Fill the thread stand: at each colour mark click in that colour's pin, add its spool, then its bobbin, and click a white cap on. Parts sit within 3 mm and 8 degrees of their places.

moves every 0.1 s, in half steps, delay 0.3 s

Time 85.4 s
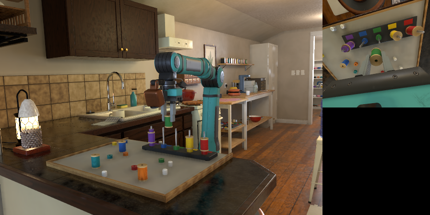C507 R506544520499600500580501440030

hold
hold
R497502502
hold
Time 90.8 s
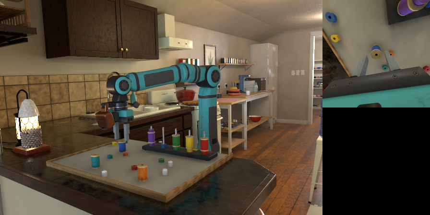C507 R453566535500600500581500441048

R497508500
hold
R497504500500500500460
R496504501500500500460
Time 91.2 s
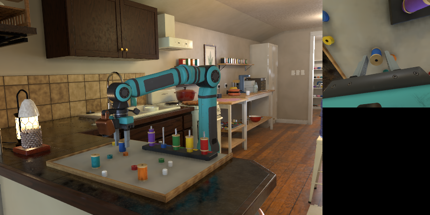C507 R453574535500600500581500441048

R496504501500500500460
R496504501500500500469
hold
hold
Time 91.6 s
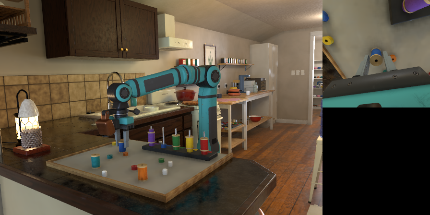C507 R453574535500600500581500441031

R497496500
R498480501
R510456500
R529430499
R558416497
R582414494
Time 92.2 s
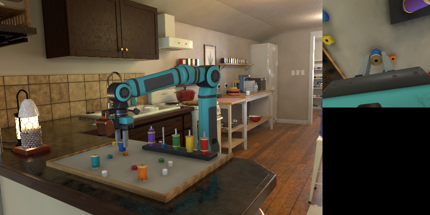C507 R453573535500600500581500441031

R601424493
R610434491
R613440492
R616444492
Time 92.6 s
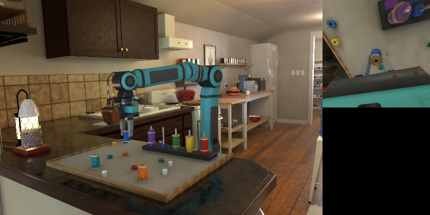C507 R461560535499600500581501441031

R613448492
R607456491
R587472493
R561494495
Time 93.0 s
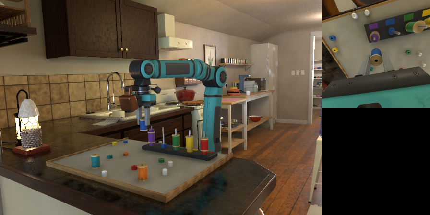C507 R480549533499600500581501441031

R533508498
R513510498
hold
hold
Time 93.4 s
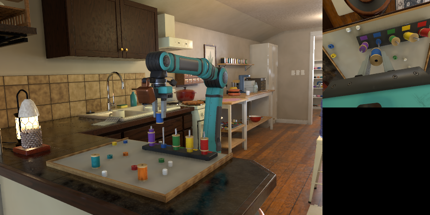C507 R496543532499600500581501441031

hold
hold
hold
R496514501
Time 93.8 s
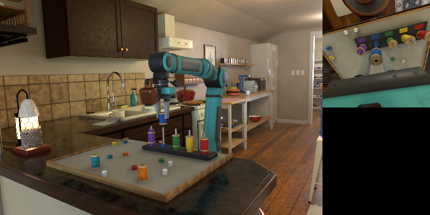C507 R498544532500600500581500441031

R496522498
R496530498
R497534500
R496550501
R496566501
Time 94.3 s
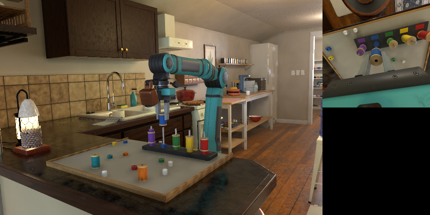C507 R498546532500600500581500441031

R496580501
R497584500
R497574500
R496558501
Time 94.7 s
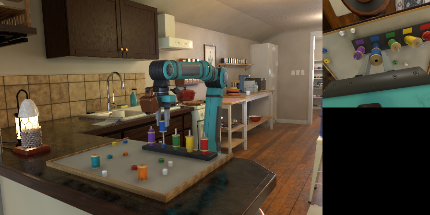C507 R498554532500600500581500441031

R496536501
R496518501
hold
hold
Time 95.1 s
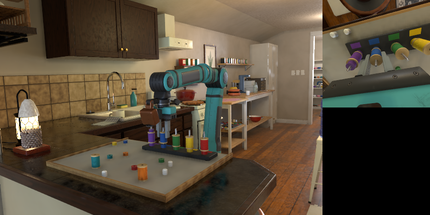C507 R498565532500600500581500441031

R497504500500500500514
hold
hold
R497504502
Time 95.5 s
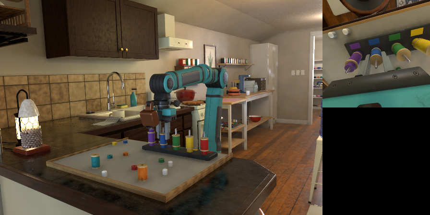C507 R498566532500600500581500441031

R497494502
R497476502
R495452496
R490430490
R478434467
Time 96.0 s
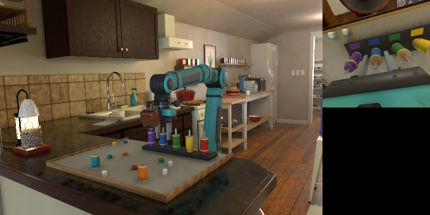C507 R498566532499600500581500441045

R463462436
R449500403
R440530385
R438546379500500497497
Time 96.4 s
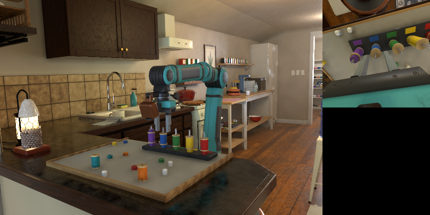C507 R498558531499600500581500441045

R437550380
R437552380499502498497
R438552382
R439552383498500501500
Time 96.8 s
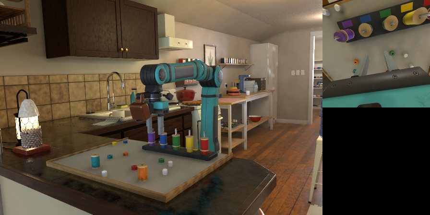C507 R489558513500600501581500441042

R441550387
R448544404
R459534428
R474522457
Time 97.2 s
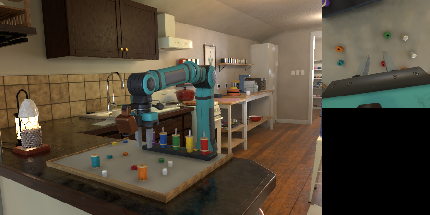C507 R479566493501600501580500440039

hold
hold
hold
hold
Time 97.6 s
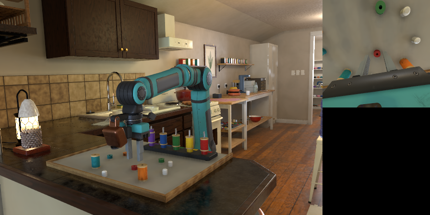C507 R472572479500600500581500441039

hold
R496506498
hold
hold
